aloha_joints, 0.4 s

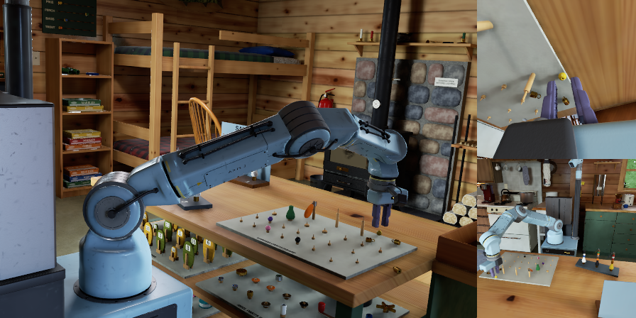R joints 36 63 45 58 -67 88 -98, 695 -212 44, -1 0 -100, 96 -27 -1, 21. Torso joints 465. Base. Camera -427 -871 432, 67 72 -19, 74 -67 6
[0.636, 1.093, 0.793, 1.005, -1.176, 1.542, -1.708, 0.29, 0.465, 0.000, 0.000, 0.000]

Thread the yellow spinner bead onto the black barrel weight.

[0.636, 1.120, 0.785, 1.009, -1.174, 1.506, -1.692, 0.29, 0.465, 0.000, 0.000, 0.000]
